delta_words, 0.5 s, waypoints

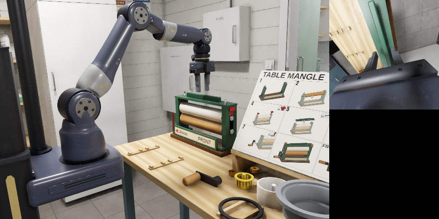R 161 173 1201, 0 100 0, 82 0 57, 40. Base. Camera 430, -1 21 98, 100 5 0

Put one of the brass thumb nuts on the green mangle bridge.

R right 6 up 14 near 101 tipnear 3 ccw 29 tipright 3 B500500500
